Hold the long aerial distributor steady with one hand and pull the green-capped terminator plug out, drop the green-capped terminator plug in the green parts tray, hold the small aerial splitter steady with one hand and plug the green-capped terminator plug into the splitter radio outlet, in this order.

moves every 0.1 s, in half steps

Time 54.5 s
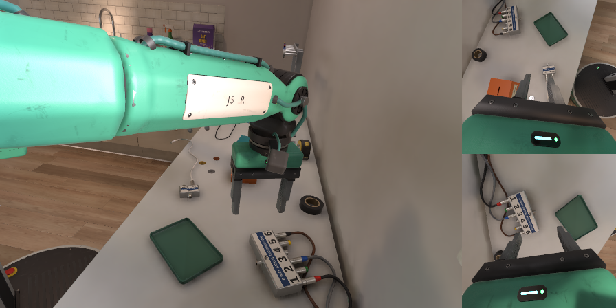C527 R521578343500600500402500482076e452508280 L485570412518579441402520496036e406547504

R535544499500474500500 L517534448477472501493
R531554498500482500500 L515534449480474502500
R528564497501492497497 L515534451480474502497
R522566497501500497497 L512528458482478502500
R516560499499502498497 L507518470487484500500
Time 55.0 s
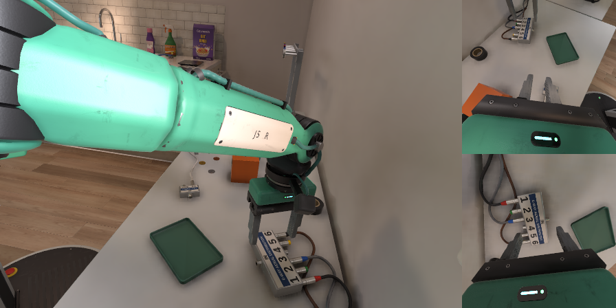C527 R529594343499600500404499472073e460507287 L489578399530568433405514471026e406559499

R510540499 L503508484492490501500e501508491
R502514499
hold
R496496501
hold
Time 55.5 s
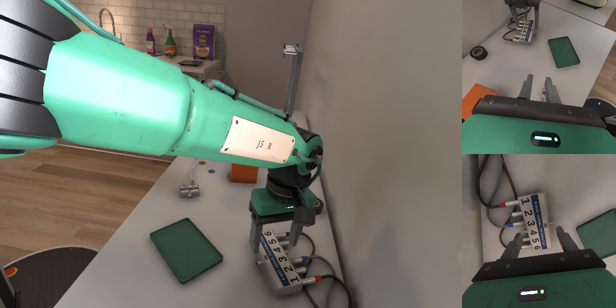C527 R530598343500600500404500472073e462507289 L490579398532566433406513468026e406560498

hold
hold
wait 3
R494494500 L496498499
hold
L496496501
